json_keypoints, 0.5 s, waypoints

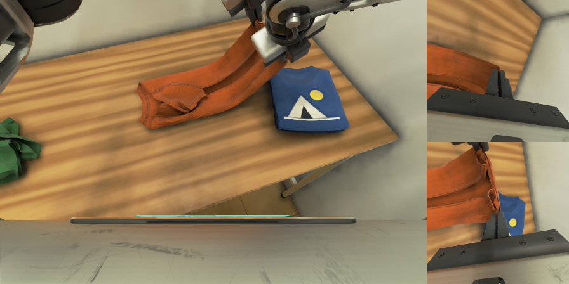R 465 -156 948, 48 -30 -83, 30 -83 47, 3. L 599 -106 947, 30 -39 -87, 31 -83 47, 4. Base. Head 0 63. Camera 103 -1 1240, 45 0 -89, 0 -100 0
{"right": {"points": [408.0, -119.7, 1047.5, 462.0, -146.2, 943.0, 468.8, -164.9, 953.7]}, "left": {"points": [563.0, -59.7, 1052.1, 602.5, -115.8, 953.0, 595.2, -96.0, 941.7]}, "base": [0.0, 0.0, 0.000], "head": [0.000, 1.101]}

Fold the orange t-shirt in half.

{"right": {"points": [399.6, -78.2, 1067.2, 450.1, -102.9, 960.7, 456.4, -119.9, 969.5]}, "left": {"points": [554.0, -15.4, 1070.4, 589.6, -70.5, 969.5, 583.5, -53.9, 960.2]}}
